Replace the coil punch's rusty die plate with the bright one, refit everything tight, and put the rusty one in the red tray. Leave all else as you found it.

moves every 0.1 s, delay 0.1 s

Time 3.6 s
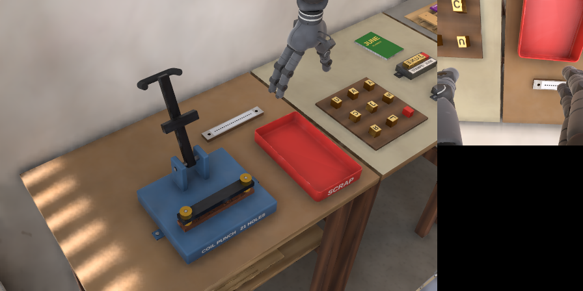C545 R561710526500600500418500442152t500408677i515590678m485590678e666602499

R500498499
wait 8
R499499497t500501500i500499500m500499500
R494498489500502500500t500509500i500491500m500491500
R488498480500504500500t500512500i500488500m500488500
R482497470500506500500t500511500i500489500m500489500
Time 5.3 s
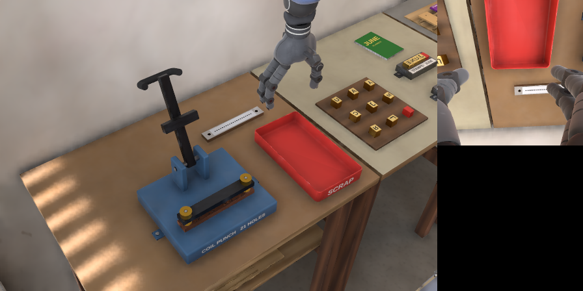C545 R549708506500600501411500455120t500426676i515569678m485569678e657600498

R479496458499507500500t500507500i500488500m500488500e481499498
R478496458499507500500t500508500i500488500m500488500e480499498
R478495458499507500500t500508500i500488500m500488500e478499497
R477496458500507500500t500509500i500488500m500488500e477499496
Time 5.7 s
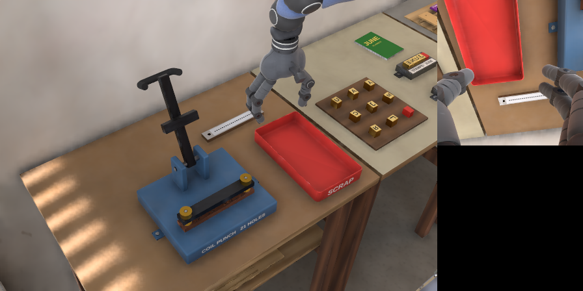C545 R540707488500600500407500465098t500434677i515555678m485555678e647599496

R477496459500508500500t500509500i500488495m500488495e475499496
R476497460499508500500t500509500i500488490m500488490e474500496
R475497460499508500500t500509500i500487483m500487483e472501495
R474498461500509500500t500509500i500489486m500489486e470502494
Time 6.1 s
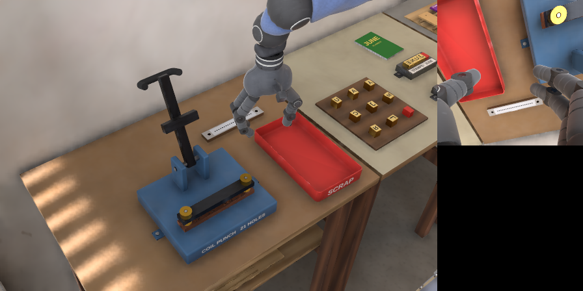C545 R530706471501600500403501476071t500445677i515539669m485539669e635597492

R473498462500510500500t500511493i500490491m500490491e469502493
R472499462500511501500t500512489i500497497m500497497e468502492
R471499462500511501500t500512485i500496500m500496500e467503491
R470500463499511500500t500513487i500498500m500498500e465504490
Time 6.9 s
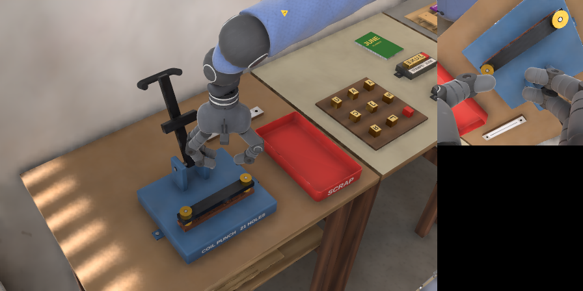C545 R505707440501600500401501510037t500468661i515527659m485527659e604599481

R470500465500512501500t500502497i500501501m500501501e465507484
R471500464500512500500e465507482
R472500464500511500500e467506481
R476500469500509501500t500501500e473506484
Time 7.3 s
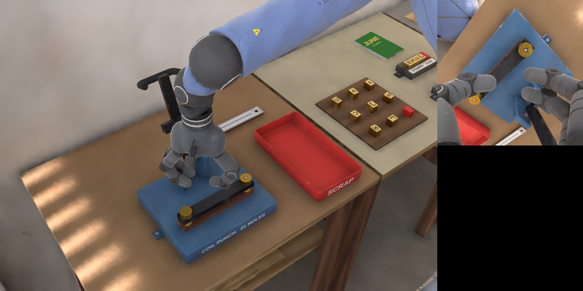C545 R492707425501600500404501527036t500469659i515528660m485528660e589601472

R482499477500506501500e481505488
R491498487500503501500
hold
hold
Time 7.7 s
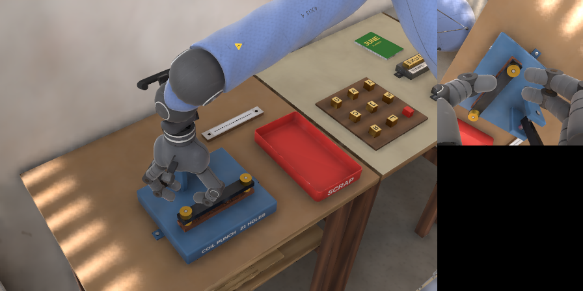C545 R487707419500600500406500533036t500470659i515528660m485528660e584601468

hold
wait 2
R500499498
hold
hold
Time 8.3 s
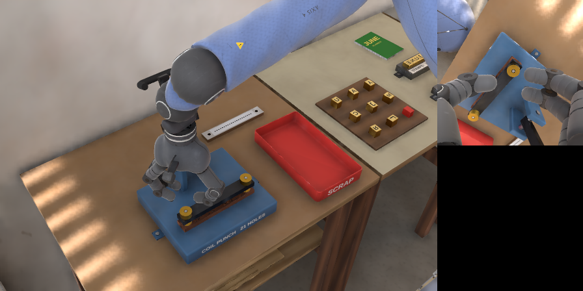C545 R487707419500600500406500533036t500470659i515528660m485528660e584601468

hold
R499508500t500502499i500499499m500499499
R499518502t500505498i500496498m500496498
R498529505t500502499i500498499m500498499
R498533506t500505498i500495499m500495499e491520510
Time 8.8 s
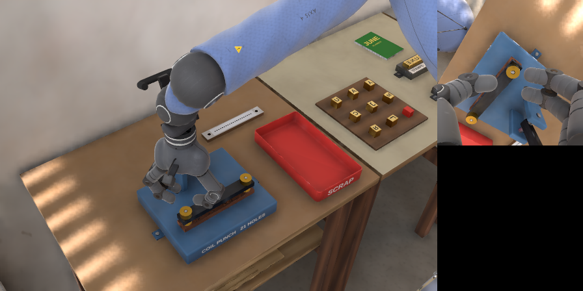C545 R487712420500600500406500533031t500473658i515526659m485526659e582606471

R499531503t500505501i500495501m500495501e491518508
R500524500500501500500t500510501i500490501m500490501e493515506
R500513498i500491501m500491501
R500503498500500500500t500503498i500496498m500496498
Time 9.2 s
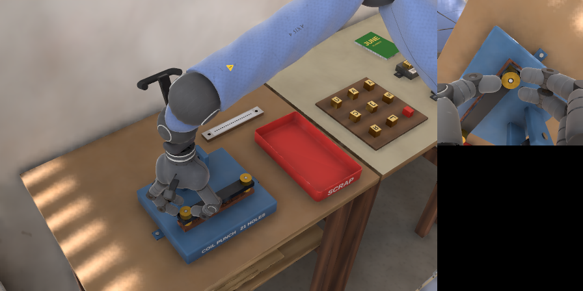C545 R487725421500600500406500534018t500479658i515520660m485520660e580611473

Ri500500498
R499501499500499500500t500505497i500496497m500494496
R499500499500492500500
R500499499500483500500
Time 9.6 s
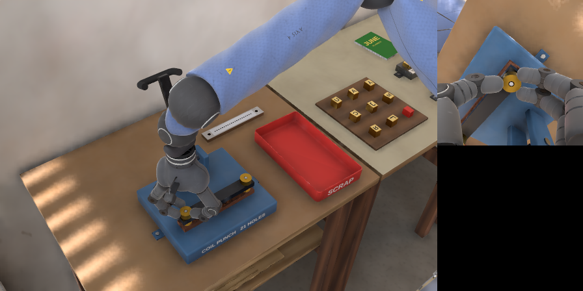C545 R487725421500600500405500532017t500479657i515518659m485520659e580611473

R499499499500468501500t500506499i500495499m500493498e501490494
R499499499500456501500t500506498i500495498m500493497
R499499499500450501500t500507498i500495498m500493497e502484488
R499500499500448500500t500508497i500494497m500492496
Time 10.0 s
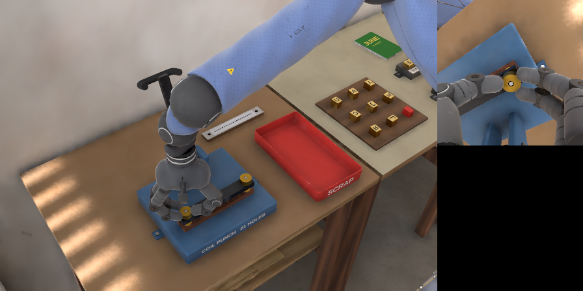C545 R487725421500600500402500481017t500479657i515518660m485519660e581605469

R499500499500448500500e502484485
R499500499500448501500
R499500499500448501500e502483484
R499499498500449500500t500510496i500493496m500491495
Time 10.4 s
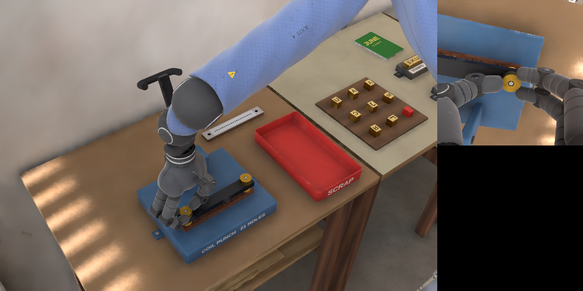C545 R487725422500600500442500418016t500479657i515518660m485519660e582598463

R499499498500449500500e500484482
R499499498500448501500
R499499498500448501500t500511496i500491496m500490495e501484481
R499499498500448500500
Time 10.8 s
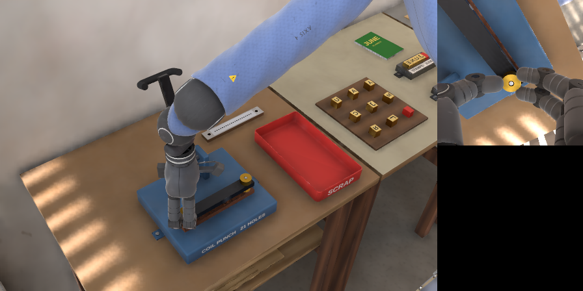C545 R486725422500600500515500401016t500480657i515518660m485519660e583590455

R499499497500448500500t500512495i500491495m500489494e500484478
R499500497499447500500
R499499497499446501500t500512494i500490494m500488493e500485476
R500499497500446501500i500489494
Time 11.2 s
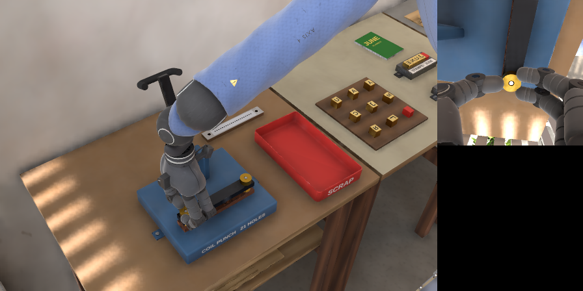C545 R486725422500600500580499440016t500480658i515518660m485519660e584583445

R500499497500447501500t500513494m500487493
R500499497500447500500t500513493e497488474
R500499497500446500500
R501499497500446500500
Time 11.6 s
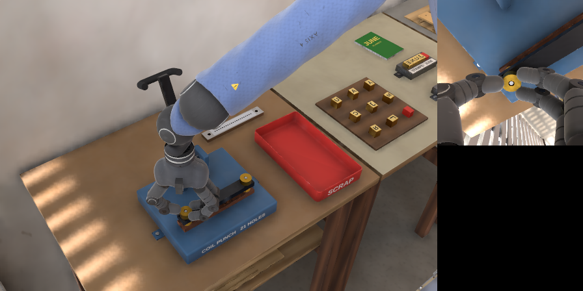C545 R486725421500600500599500516016t500480658i515518660m485519660e583577433

R501499498500450501500t500512494e498496487
R501499498500455501500m500488493e499498492
R501499498500458501500e499502501
R501499498500458500500i500490494e498501499
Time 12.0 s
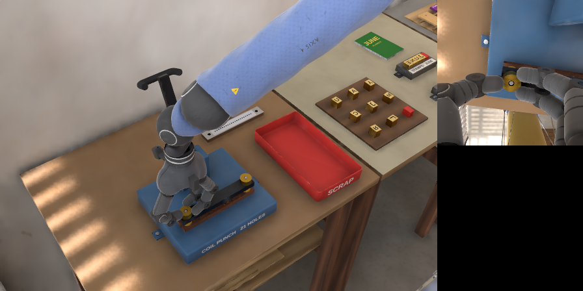C545 R486725421500600500564500577016t500480658i515518660m485519660e583576429

R501499499500458500500e498502503
R501499498500458501500e498501500
R501499499500459501500e499502504
R500499499500459500500e498502499
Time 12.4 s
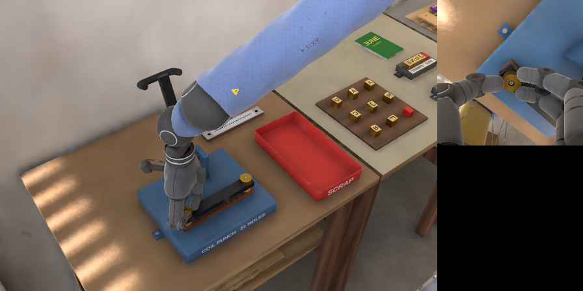C545 R486725421500600500507500600016t500480658i515518660m485519660e583575428

R500499499500458500500e499503503
R500499499500458501500e499501500
R500499499500458501500e499502503
R500499499500468500500e498503504
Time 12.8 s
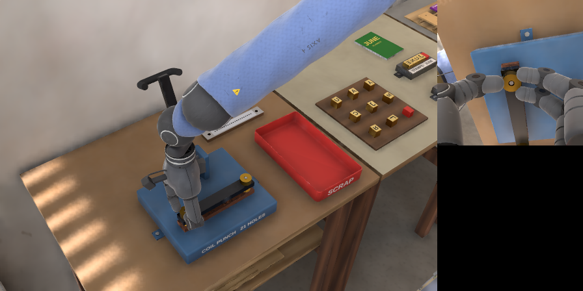C545 R486725421500600500447500585016t500480658i515518660m485519660e584575428

R499499499500484500500
hold
hold
R499499499500503500500t500509496i500492496m500491495
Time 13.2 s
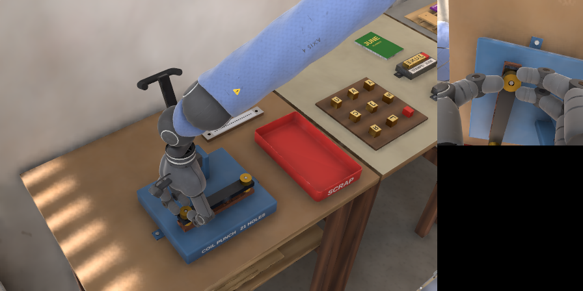C545 R487725421500600500430500571016t500480658i515518660m485519660e584575428

R499499499500508500500t500503499i500497499m500497499
R499499499500525500500t500499500i500501500m500501500
R499500499500543500500t500498500i500503500m500502500
R499500499500552500500t500496500i500504500m500504500
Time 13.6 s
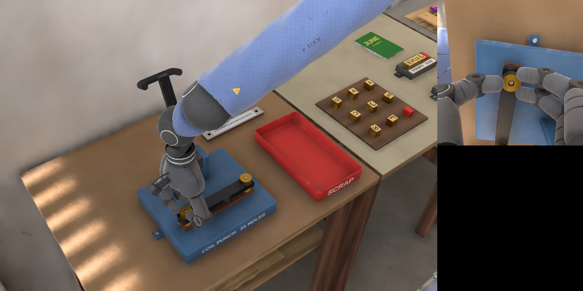C545 R486725421500600500449500586017t500479658i515518660m485520660e584578434

R500500499500553499500t500495500i500505500m500505500
R500499499501553499500m500504500e497515524
R500499499501553499500i500503500
R500499498501552499500
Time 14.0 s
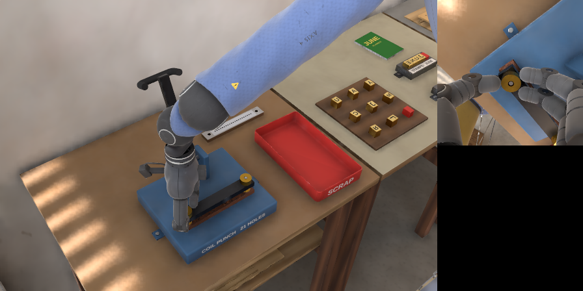C545 R486725421500600500525500597027t500474658i515523660m485524660e583584446

R500500499500552500500t500500501e497517522
R499499500500552500500
R500499499500552499500
R500499499501552499500
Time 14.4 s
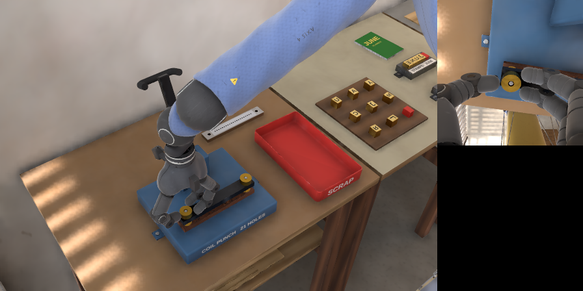C545 R486725421500600499586500551028t500474659i515524660m485525660e583591455

R500499499501552499500e496518518
R500500499500552499500
R500500499500552499500
R500500500501551499500e496518515
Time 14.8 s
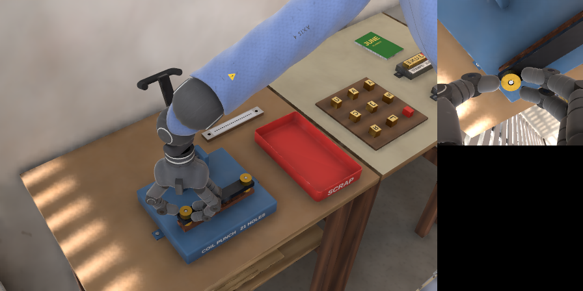C545 R486725421500600499599500485028t500474659i515524660m485525660e582597462

R501499499501550499500
R501499498501550500500
R500500499501550500500e496518513
R500500499500550499500
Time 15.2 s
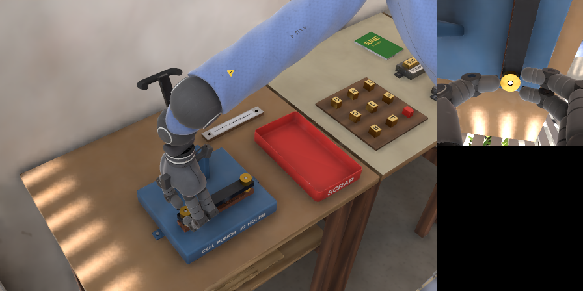C545 R486725421500600500554500416028t500474659i515524660m485525660e581607470

R500499499500550499500e495517510
R501500499500550499500
R501499498500550499500
R500499499501550499500e496517509
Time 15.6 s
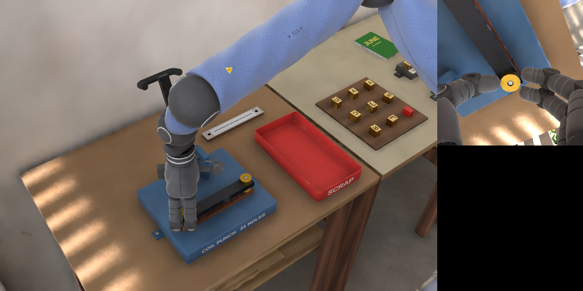C545 R486725421500600500483500402028t500474659i515524660m485525660e579614475

R500499499501550499500
R500499498501550499500e496515508
R501500499500550500500
R500500498500550500500e497515507
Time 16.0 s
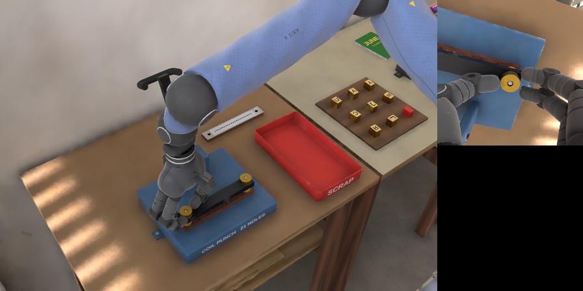C545 R486725421500600500420500440028t500474659i515524660m485525660e578620478

R500500498500549499500t500505500i500496500m500496500
R500499497501547499500i500495500m500495500e498500498
R500499499501544499500t500505500i500495500m500495500e500494497
R500498498500531500500t500498500i500495500m500495500
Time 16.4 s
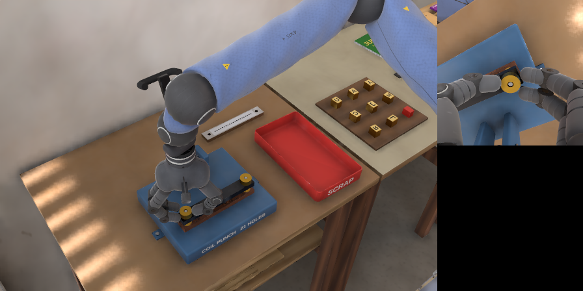C545 R487725421500600500400500507022t500477659i515521660m485521660e577621478

R500499499500497500500t500501498i500498499m500498499
R500500500500466500500t500509494i500493496m500492496e502490494
R500499499500452501500t500517490i500489493m500488493
R500498499500449501500t500519489i500486492m500486492
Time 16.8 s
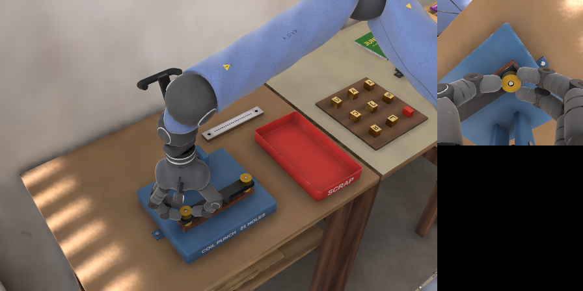C545 R486725421500600500400500492017t500478657i515518659m485518659e578618477

R500498499500449500500t500517490e502484491
R499498499500450500500t500519490i500484492m500483492
R499498498500450500500e502484489
R499498498500450500500t500518490m500484492
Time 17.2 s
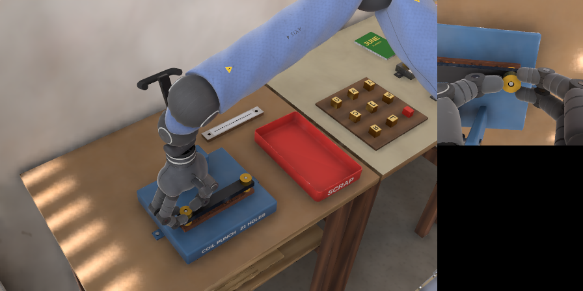C545 R486725422500600500433500426016t500479657i515518659m485518660e580611473

R499498498500450500500e502483488
R499498498500452501500t500516492i500487493m500486493
R499498498500454501500t500514492i500488493m500487493
R499498498500456500500t500513494i500489494m500489494e500492492
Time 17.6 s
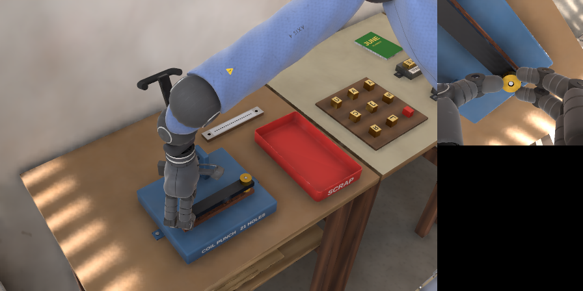C545 R486725422500600499499499400016t500479658i515517660m485518660e581605469

R499498498501455500500t500512494i500490494
R499498498501452501500m500490494
R499498498500450501500t500511495i500490495
R500498498500449501500e502484484
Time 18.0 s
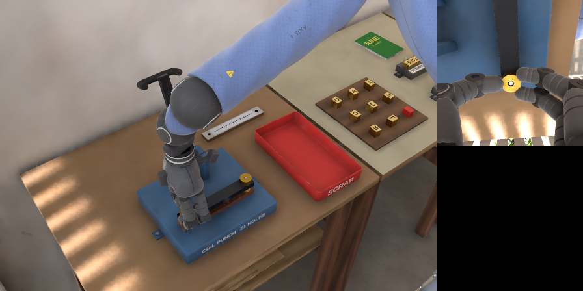C545 R486725422500600500563500422016t500479658i515518660m485518660e582600464

R500498498500448501500i500491495
R500498497500447501500
R500498497500447501500e501482480
R500498497500448501500
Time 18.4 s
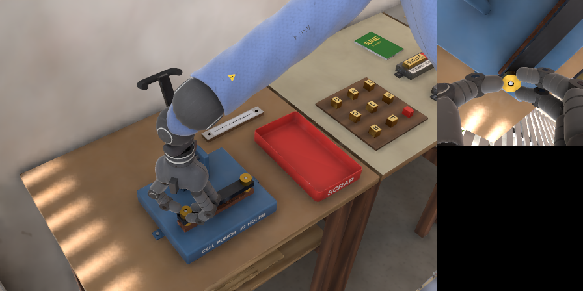C545 R486725421501600499599499489016t500479658i515518660m485518660e583592456

R500498498500448501500
R500498498500448501500
R500498498500447501500e501484477
R500498498500448501500
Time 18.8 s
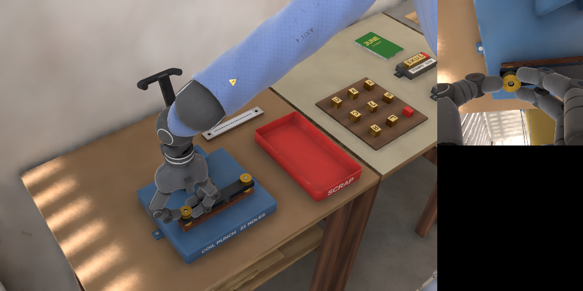C545 R486725421501600500579500562016t500479658i515518660m485518660e583585446

R500498498500448501500
R500498498499448501500e501487476
R501498499499446501500i500489494
R500497499500446501500t500510495i500490495m500490495
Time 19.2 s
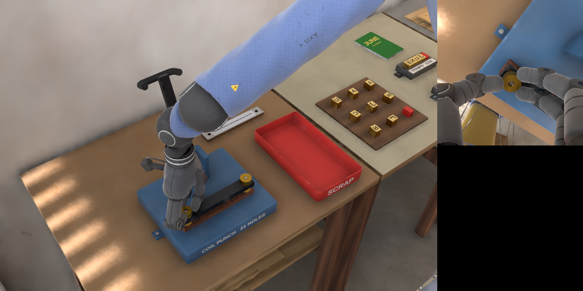C545 R486725421500600500512500599016t500480658i515518660m485519660e584578435

R500497499500449500500t500504498i500495498m500495498
R500497499500455500500t500499500i500501500m500501500e498496489
R500498499499461500500t500498500i500502500m500502500e499500499
R499498499499491500500t500497500i500503500m500503500
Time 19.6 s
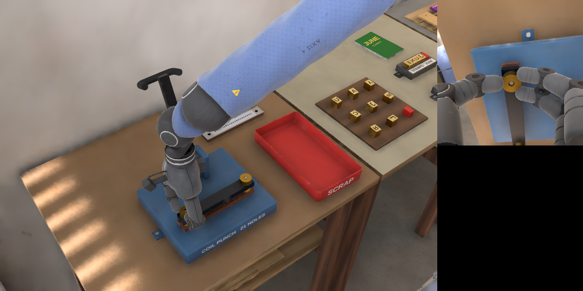C545 R487725421500600500444500583018t500479659i515519660m485520661e584575428

R499499499500528500500t500496500i500504500m500504500
R500499499501549500500t500496500i500505500m500505500
R500499500500553500500m500503499
R500499499500553500500t500499500
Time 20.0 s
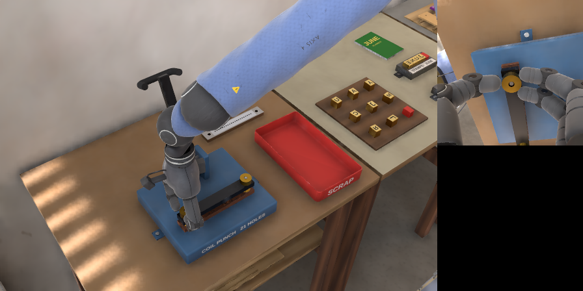C545 R486725421500600500481500598027t500475658i515523660m485524661e584579438

R500500499500552499500
R500500499500552499500e496516522
R500500499501552499500
R500499499501552499500
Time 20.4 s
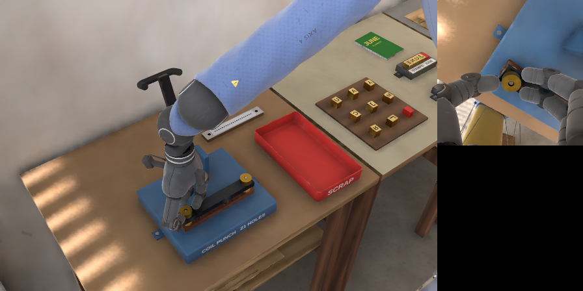C545 R486725421500600499555500583028t500474658i515525660m485525660e583586449

R500499499500553499500
R500500499500553499500
R500500499501552499500e496518518
R500499499501552499500
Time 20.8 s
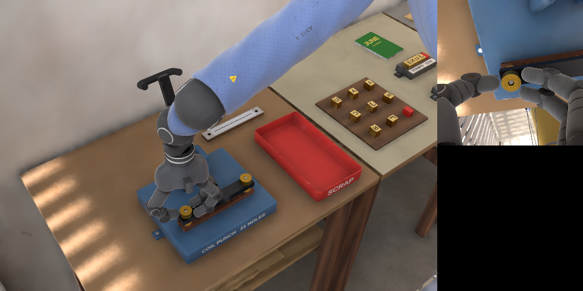C545 R486725421500600499598500520028t500474658i515525660m485525660e582594458

R500499499501552499500
R500500499501551500500e496518516
R500500499501550500500
R501499499500548499500e498511510
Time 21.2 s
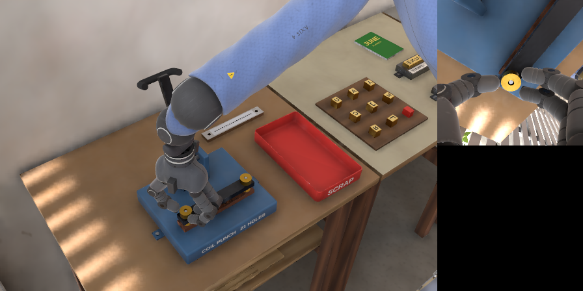C545 R486725421500600500584500446028t500474658i515525660m485525660e581601466

R501500499500545499500e497509507
R500499499500543499500
R500499499500545500500e496516511
R500500499501548499500
